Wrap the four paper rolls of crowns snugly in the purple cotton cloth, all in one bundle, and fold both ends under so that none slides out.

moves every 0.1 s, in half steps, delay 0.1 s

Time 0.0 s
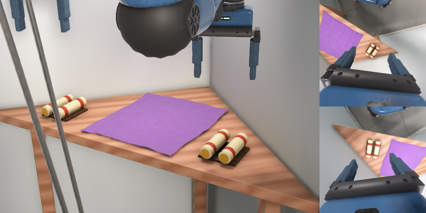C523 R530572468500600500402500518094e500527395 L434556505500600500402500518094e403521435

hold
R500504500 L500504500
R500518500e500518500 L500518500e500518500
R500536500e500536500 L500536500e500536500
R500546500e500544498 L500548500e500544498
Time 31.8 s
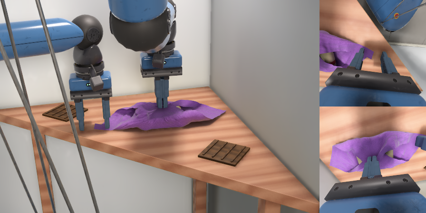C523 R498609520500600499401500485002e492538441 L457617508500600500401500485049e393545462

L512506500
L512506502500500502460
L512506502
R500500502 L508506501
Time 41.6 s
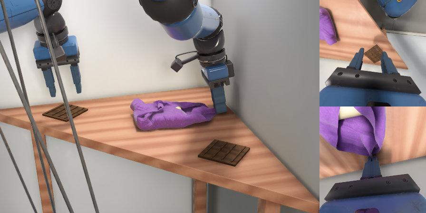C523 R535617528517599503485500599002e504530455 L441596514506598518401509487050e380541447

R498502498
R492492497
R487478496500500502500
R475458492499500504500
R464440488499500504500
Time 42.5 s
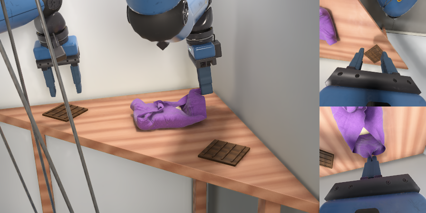C523 R522599524512599502485500599002e497537444 L441596514506598518401509487050e380541447

R424476481499500508500
R421492478497500508500
R424510479499500508500
R432526480499500508500
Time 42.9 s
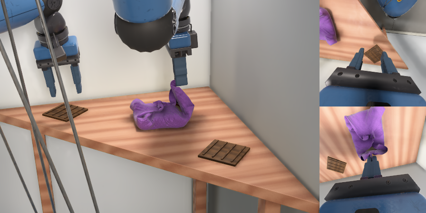C523 R508595520508600501485500599002e493539440 L441596514506598518401509487050e380541447

R445534487499500508500
R462538487499500506500
R473538489499500506500
R481534493499500506500
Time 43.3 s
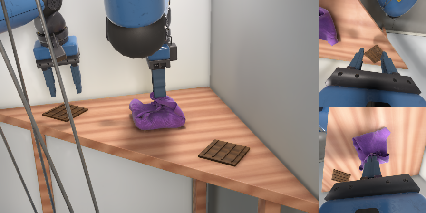C523 R496602517503600500485500599002e491540437 L441596514506598518401509487050e380541447

R487524494
R492516497
R496508497500500502500
hold
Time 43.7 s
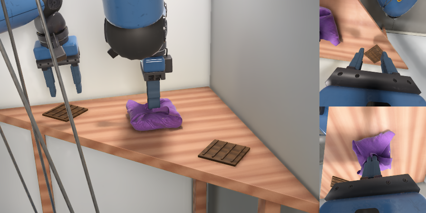C523 R493608515501600500485500599002e490540436 L441596514506598518401509487050e380541447

hold
hold
R500502500
R498504500
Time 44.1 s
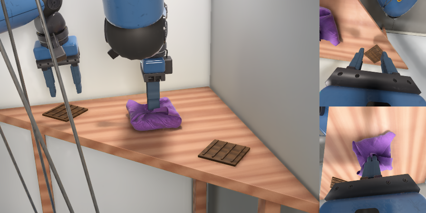C523 R493608515500600500485500599002e490540436 L441596514506598518401509487050e380541447

R498504500
R498506500500500500518
hold
hold
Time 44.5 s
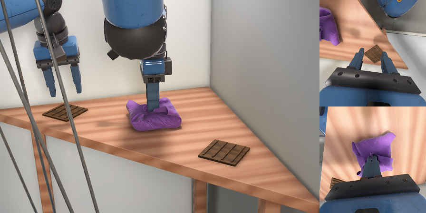C523 R492609515500600500485500599002e490540436 L441596514506598518401509487050e380541447

hold
hold
hold
hold
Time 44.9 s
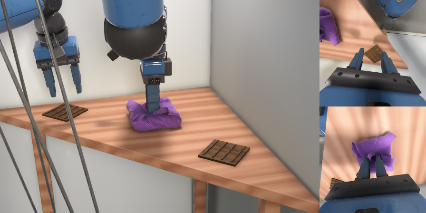C523 R492609515500600500485500599020e490540436 L441597514506598518401509487050e380541447

hold
R500498500
R500490500
R500478498
R505462495500498500500
R510446488500496500515
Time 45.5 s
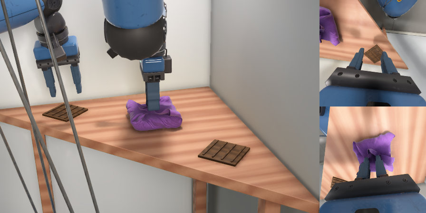C523 R492607515500600500485500599020e490540436 L441597514506598518401509487050e380541447

R525440472500492500500
R540440454500488500534
R551444440500484500500
R554448436500482500536
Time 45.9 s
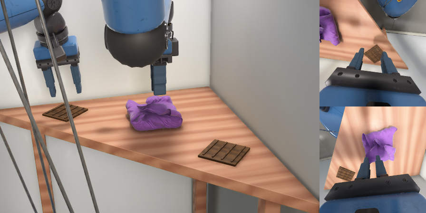C523 R498595509500600500479500598024e491542430 L441597514506598518401509487050e380541447

R546460447500484500500
R531474463498490498500
R516486480
R505496495498498500500
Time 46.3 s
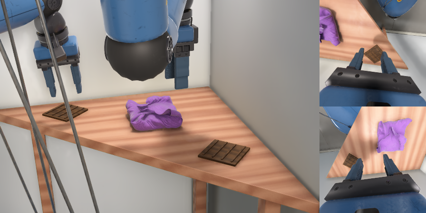C523 R507586498500600501469499595060e492544421 L441596514506598518401509487050e380541447

hold
hold
hold
hold
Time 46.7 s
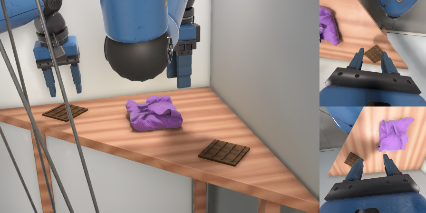C523 R508585497500600500468500595060e492544421 L441596514506598518401509487050e380541447

hold
hold
hold
hold
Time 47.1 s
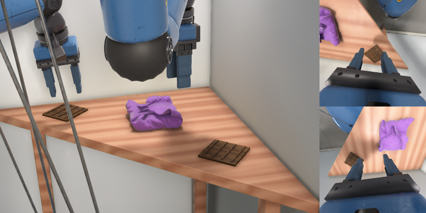C523 R508585497500600500468500595060e492544421 L441596514506598518401509487050e380541447

hold
hold
hold
hold
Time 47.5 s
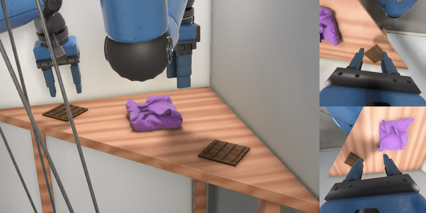C523 R508585497500600500468500595060e492544421 L441596514506598518401509487050e380541447

done
